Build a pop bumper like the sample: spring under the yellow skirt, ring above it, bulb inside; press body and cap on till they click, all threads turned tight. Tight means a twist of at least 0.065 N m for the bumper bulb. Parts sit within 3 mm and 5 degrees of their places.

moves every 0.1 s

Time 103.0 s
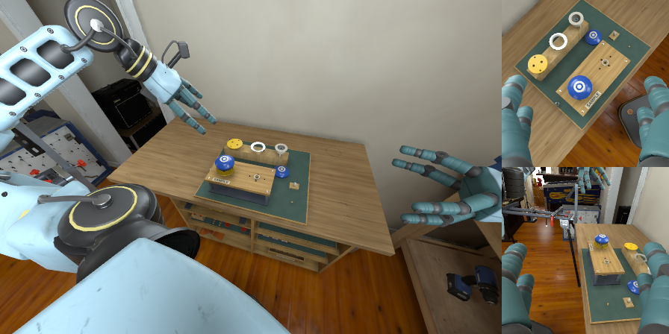C547 R572562299409516539538492592112t519434631i519566631m481566631r481434631e599594217 L466557355551581529542506409112t519566631i519434631m481434631r481566631e391544286

R500500498 L500499498t500499500i500501500m500501500r500499500
L499503501499492501500t500488500i500512500m500512500r500488500
L498508506497480503500
L496518513495466505500t500489500i500511500m500511500r500489500
L494528521494457506500t500489500i500511500m500511500r500489500
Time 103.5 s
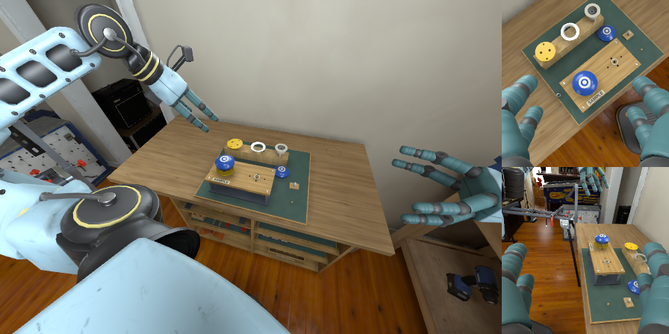C547 R572562299409517539538492592112t519434631i519566631m481566631r481434631e599594217 L465560358541584536561504421091t519553631i519446631m481446631r481554631e392541286

L491539527492452506500t500489500i500511500m500511500r500489500
L489546532492450506500t500489500i500511500m500511500r500489500
R500499499 L487552535491450504500t500489500i500511500m500511500r500489500e517482537
L486557535491450503500t500489500i500511500m500511500r500489500e518493545
L484560534491451501500t500489500i500511500m500511500r500489500
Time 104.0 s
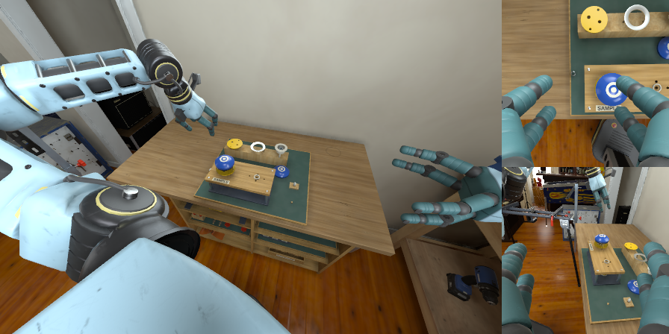C547 R572562299409517539538492592112t519434631i519566631m481566631r481434631e599594217 L459580371507591541597503477059t519536631i519461632m481461632r481539632e397532296

L484562533491452500500t500488500i500511500m500511500r500489500
L484563530492454499500t500488500i500512500m500512500r500488500
L485565528492456498500t500494500i500512500m500512500r500488500
L485567525493458498500t500495500i500506500m500506500r500494500
L486568522493459497500t500498499i500502499m500502499r500498499
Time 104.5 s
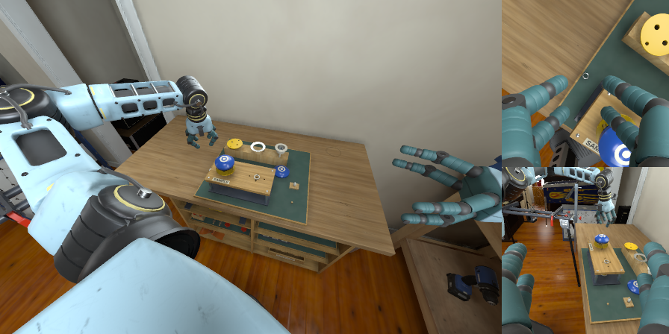C547 R572562298409517539538492592112t519434631i519566631m481566631r481434631e599594216 L453606383488595527593501537033t519524631i519475632m481475632r481525632e404540314

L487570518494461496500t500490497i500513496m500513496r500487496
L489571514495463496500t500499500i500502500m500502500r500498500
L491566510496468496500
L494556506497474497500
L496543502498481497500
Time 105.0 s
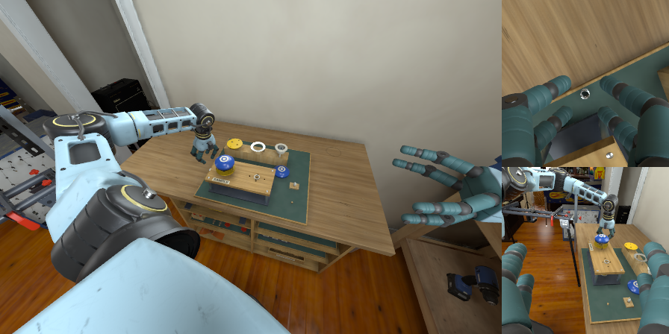C547 R572562298409517539538492592112t519434631i519566631m481566631r481434631e599594216 L449632389484598513567501574028t519522631i519478631m481478631r481522631e410557323

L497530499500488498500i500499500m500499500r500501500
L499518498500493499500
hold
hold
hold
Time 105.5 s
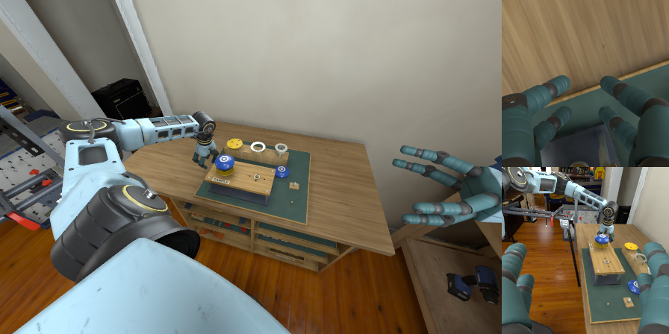C547 R572562298409517539538492592112t519434631i519566631m481566631r481434631e599594216 L449638389484598511560500580029t519522631i519477631m481477631r481523631e412561325

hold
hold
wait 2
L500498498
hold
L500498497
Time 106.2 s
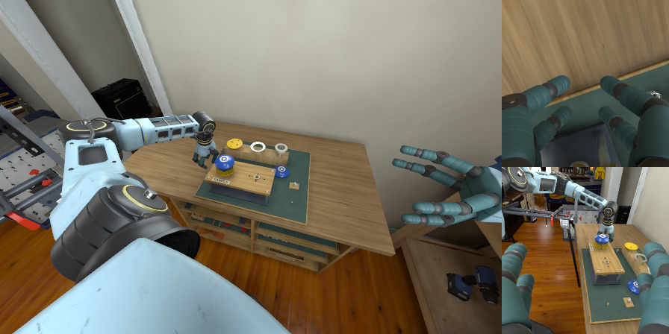C547 R571562298409517539538492592112t519434631i519566631m481566631r481434631e599594216 L449638389484598511561500580029t519522631i519477631m481477631r481523631e412561324

hold
hold
hold
L500498499500502500500
L502493502499511499500
L505487506498522497500
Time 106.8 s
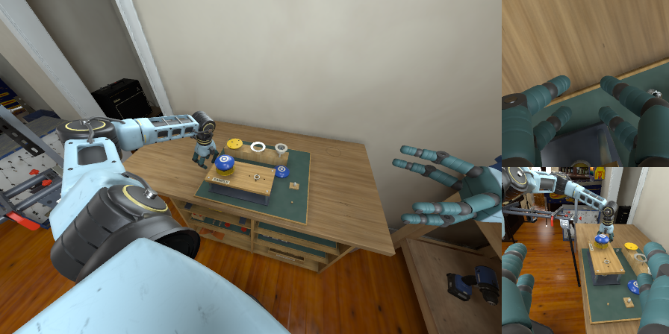C547 R571562298409517539538492592112t519434631i519566631m481566631r481434631e599594216 L449637389485598512563501578029t519522631i519477631m481477631r481523631e412560324

L510486511497533496500
L514488515496540496500
L518492518495544496500
L520497519494546497500
L521501520494547498500
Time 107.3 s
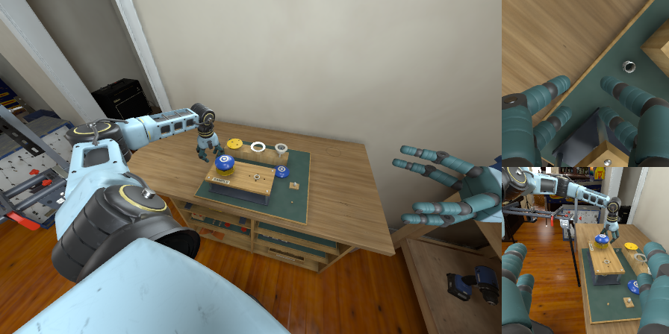C547 R572562298409517539538492592112t519434631i519566631m481566631r481434631e599594216 L454634395496599510593500536029t519522631i519477631m481477631r481523631e415564327

L521504518494548499500
L520507516494547499500
L519510513494545500500
L515511508495537500500
L510510504497528501500
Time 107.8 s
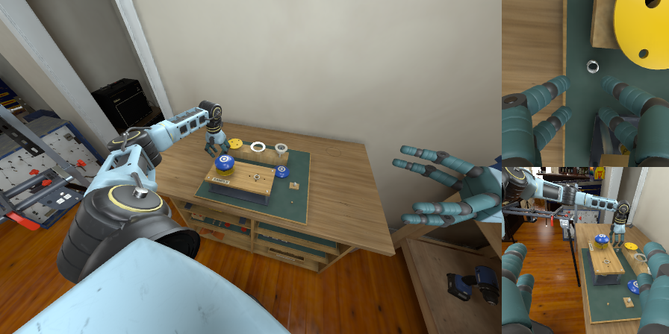C547 R571562298409517539538492592112t519434631i519566631m481566631r481434631e599594216 L462637401501600501597500474029t519522631i519477631m481477631r481523631e427574332

L506506501499517501500
hold
hold
L500499498
L500499498500500500500
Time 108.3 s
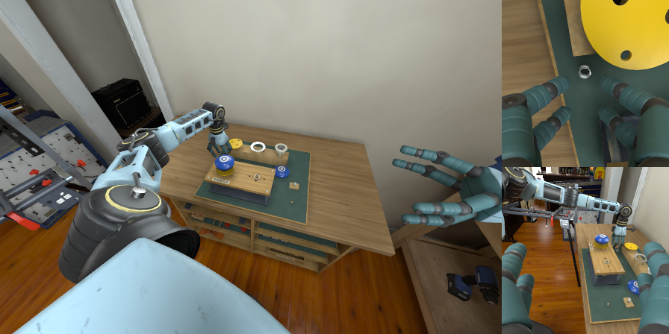C547 R571562298409517539538492592112t519434631i519566631m481566631r481434631e599594216 L464639402500600500592500460029t519522631i519477631m481477631r481523631e430575333

hold
L500504498
L499514497
L499521496
L499524497
L499519498
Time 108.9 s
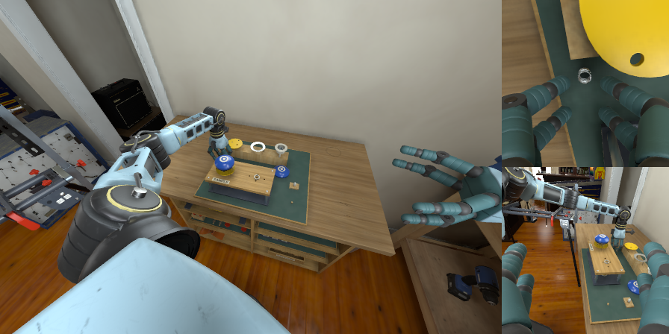C547 R571562298409517539538492592112t519434631i519566631m481566631r481434631e599594216 L463644402500600500592500460029t519522631i519477631m481477631r481523631e431577333

L500512498
hold
hold
hold
hold
Lt500494500i500505500m500505500r500495500
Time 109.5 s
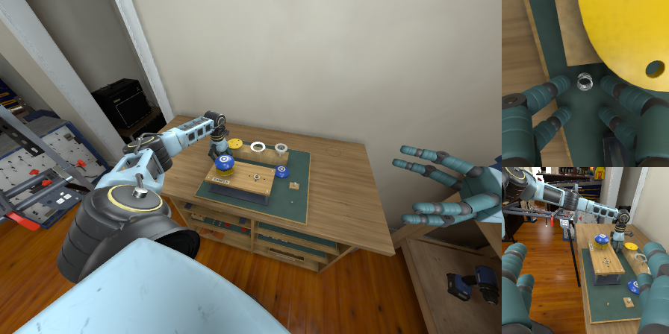C547 R571562298409517539538492592112t519434631i519566631m481566631r481434631e599594216 L463648401500600500592500460029t519522631i519477631m481477631r481523631e432578333

hold
Lt500494500i500505500m500505500r500495500
Lt500494500i500505500m500505500r500495500
Lt500494500i500505500m500505500r500495500
Lt500494500i500505500m500505500r500495500
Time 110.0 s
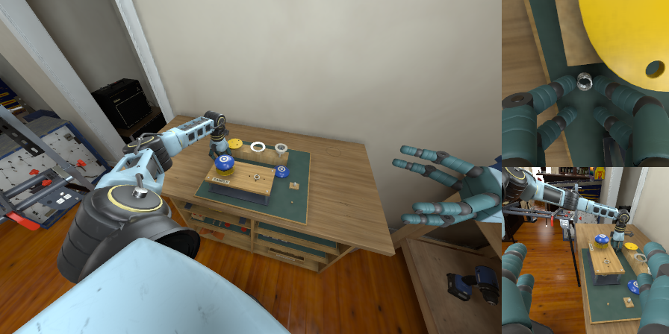C547 R571562298409517539538492592112t519434631i519566631m481566631r481434631e599594216 L463648401500600500592500460014t519514632i519484631m481484631r481516631e432578333

Lt500499500i500501500m500505500r500495500
Lt500500499m500505500r500495500
Lm500505500r500495500
Lm500505500r500495500
Lm500505500r500495500
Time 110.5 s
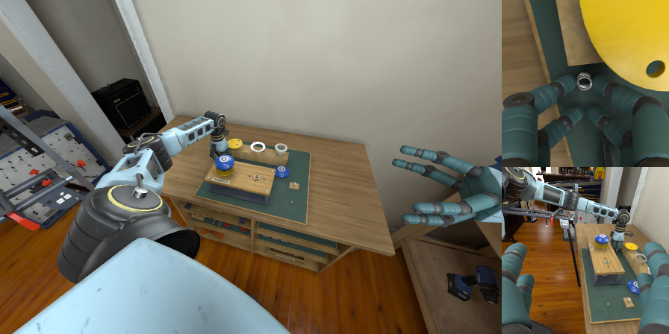C547 R571562298409517539538492592112t519434631i519566631m481566631r481434631e599594216 L463648402500600500592500460014t519514631i519484632m481491631r481509631e432578333

Li500502499m500501499r500499499
Lt500496498i500508497m500505497r500495497
Lt500492497i500512495m500509495r500491495
Lt500491496i500514494m500512494r500488494
hold
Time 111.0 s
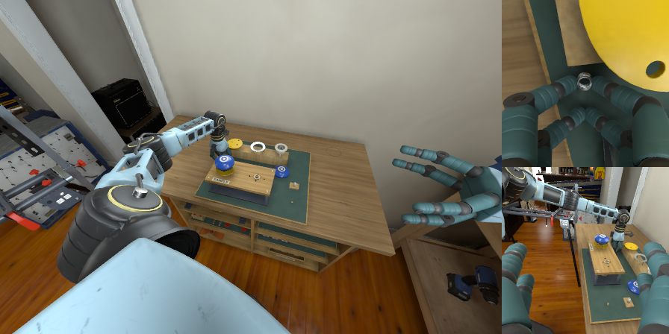C547 R571562298409517539538492592112t519434631i519566631m481566631r481434631e599594216 L463648401500600500592500460011t519513630i519485631m481494630r481506630e432578333

Lt500492497i500513495m500510495r500490495
hold
Lt500494498i500511496m500508496r500492496
Lt500496499i500507498m500504498r500496498
Lt500497499i500506498m500503499r500497499
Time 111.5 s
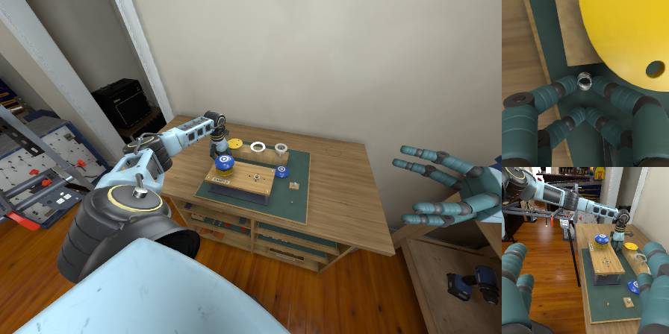C547 R571562298409517539538492592112t519434631i519566631m481566631r481434631e599594216 L463648401500600500592500460011t519513631i519485631m481494630r481506630e432578333

hold
L500497498i500506498
L500486498
L500472498
L502454496
L504441494500501500500
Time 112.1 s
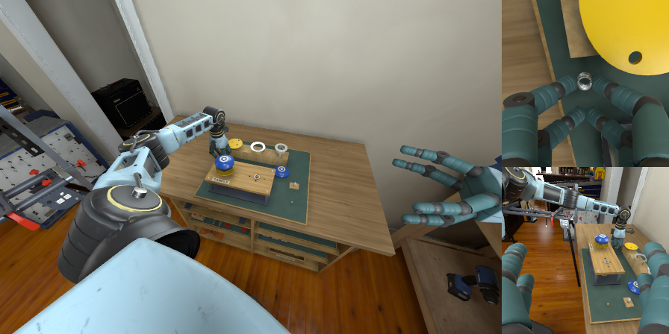C547 R571562298409516539538492592112t519434631i519566631m481566631r481434631e599594216 L463641401500600500592500460012t519513631i519485631m481493630r481507630e429575333

L507434489t500495499i500507498m500505498r500495498
L510432485500502500500t500494498i500509497m500506497r500494497
L516434478i500510497m500508497r500492497
L522438471499502500500t500493497i500512496m500509496r500491496
L529447463499502500500t500492497i500513495m500510495r500490495
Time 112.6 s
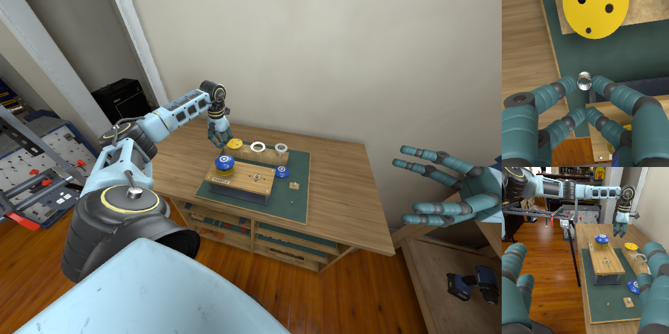C547 R571562298409516539538492592112t519434631i519566631m481566631r481434631e599594216 L468615395500600501591500458011t519512631i519485631m481494630r481506630e424567332

L535456456499503500500
L540470450499503500500i500513495
L543482446499503500500
L544496444499503500500
L545507444499503500500
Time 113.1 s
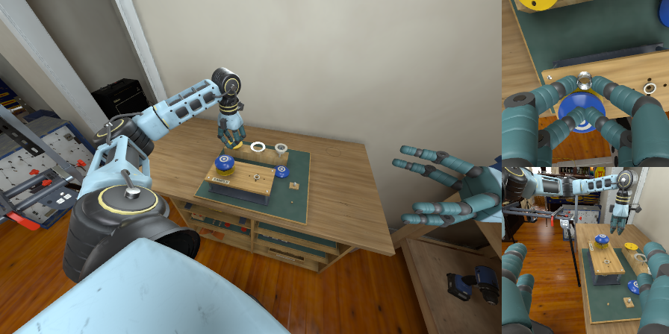C547 R571562298409516539538492592112t519434631i519566631m481566631r481434631e599594216 L484603377500600501589501455010t519512631i519485631m481494630r481506630e423566332

L544518445499503500500
L542527447499503499500
L538536452499503499500
L532542459
L523539471499502499500
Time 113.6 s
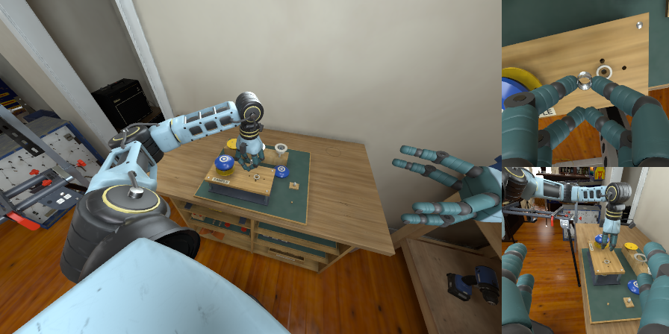C547 R571562298409516539538492592112t519434631i519566631m481566631r481434631e599594216 L499614358500600501587501451010t519512631i519485631m481494630r481506630e428572333

L513532482
L506520490
Lt500494498i500511496m500508497r500492497
Lt500496498i500507497m500504498r500496498
Lt500497499i500506498m500503499r500497499
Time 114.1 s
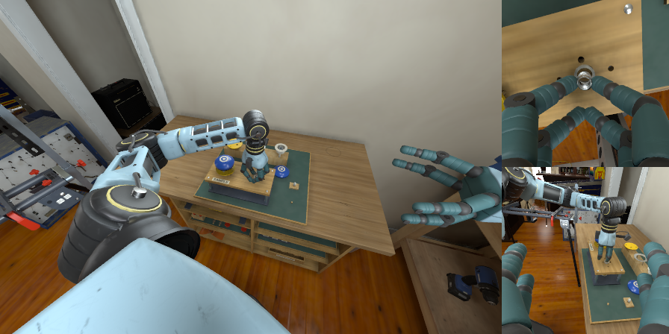C547 R571562298409517539538492592112t519434631i519566631m481566631r481434631e599594216 L503623353500600500587500450011t519512631i519485631m481494630r481506630e429575333

hold
L500499499
hold
L500500499
L500501499
L500503499
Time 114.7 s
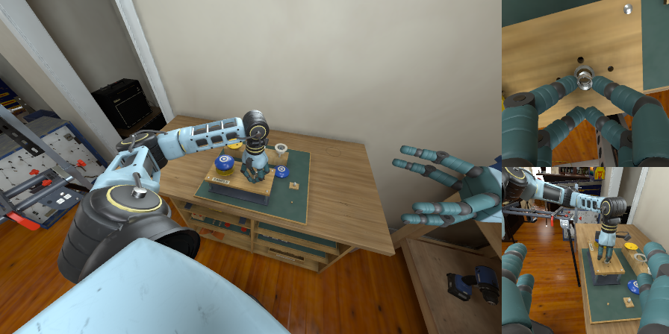C547 R571562298409516539538492592112t519434631i519566631m481566631r481434631e599594216 L503623353501600500587499450012t519513631i519485631m481494630r481506630e429575333

hold
hold
hold
hold
L499500498500501501500
L499501498
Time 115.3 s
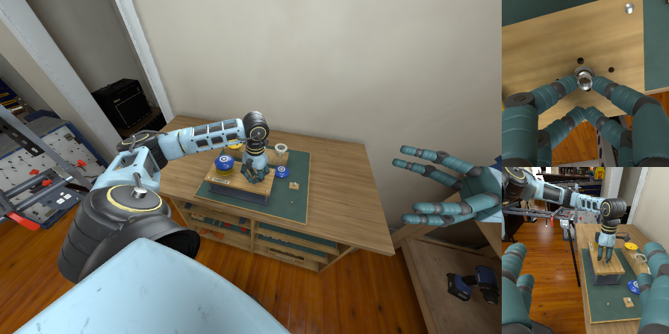C547 R571562298409516539538492592112t519434631i519566631m481566631r481434631e599594216 L503624353500600500587500450012t519513631i519485631m481494630r481506630e429576333

L499502498
L500502499
L500503499
L500503499
hold
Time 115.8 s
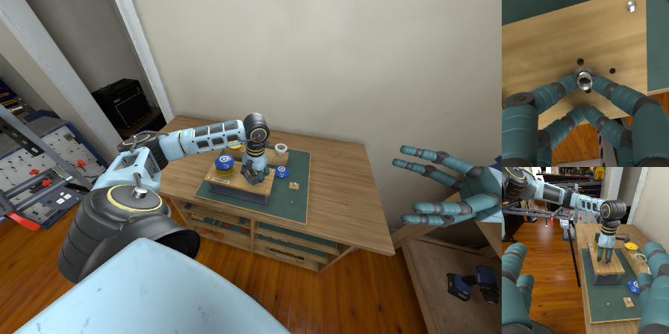C547 R571562298409516539538492592112t519434631i519566631m481566631r481434631e599594216 L503625353500600500586500450012t519513631i519485631m481494630r481506630e430576333

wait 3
Lt500498499i500503499m500502499r500498499
Lt500501500i500501500m500499500r500500501
Lt500502500i500498500m500498500r500502500
Lt500504500i500496500m500496500r500504500
Lt500510500i500489500m500487500r500514500
Lt500509500i500491500m500487500r500514500
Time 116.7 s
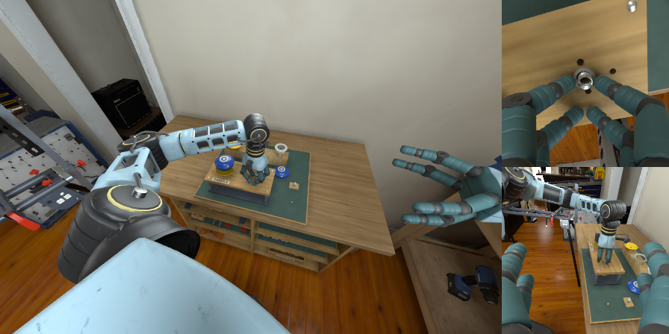C547 R571562298409516539538492592112t519434631i519566631m481566631r481434631e599594216 L503625353500600500586500450020t519518631i519481631m481489630r481511631e429576333

Lt500505500i500496500m500489500
Lr500506500
hold
hold
L499489499t500512500i500489500m500487500r500513500
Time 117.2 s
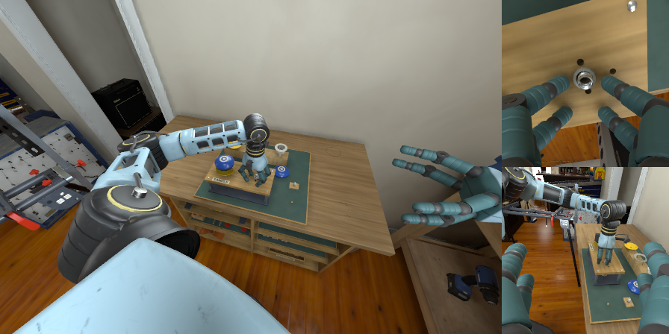C547 R571562298409516539538492592112t519434631i519566631m481566631r481434631e599594216 L503625353500600500586500450030t519523631i519477631m481478631r481522631e429576333

L499477500502499499500t500524500i500476500m500475501r500525500
L497461505505497497500t500530500i500469500m500468500r500531500
L494451512508495496500m500476500
L489450526513493494500i500486499
L484457539516492492500
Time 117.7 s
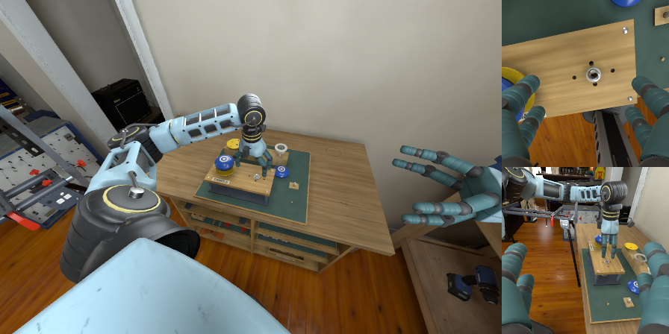C547 R571562298409516539538492592112t519434631i519566631m481566631r481434631e599594216 L501609359505599510589500455092t519554631i519446631m481447631r481553631e427571333

L480470551519491491500
L477483559520490491500
L476496562520490492500
L475505564520490493500
L475512564520490494500
